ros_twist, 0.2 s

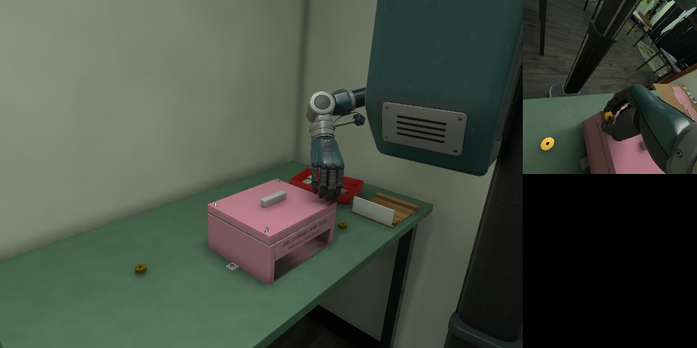R 304 -179 944, -3 2 -100, -71 70 3, 18, tips 15 32 124, 22 63 126, 4 66 126, -12 57 122, -27 59 109. Camera -114 592 1322, 60 -71 -36, -76 -65 3

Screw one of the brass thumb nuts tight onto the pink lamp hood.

twist: {linear: {x: 0.064, y: -0.006, z: 0.003}, angular: {x: -0.21, y: -0.26, z: 0.00}}
gripper: {position: 0.020}
thumb: {thumb_x: 0.001, thumb_y: -0.010, thumb_z: 0.001}
index: {index_x: 0.002, index_y: 0.016, index_z: 0.002}
middle: {middle_x: -0.001, middle_y: 0.015, middle_z: 0.002}
ring: {ring_x: 0.000, ring_y: 0.010, ring_z: 0.000}
little: {little_x: -0.001, little_y: 0.010, little_z: 0.000}
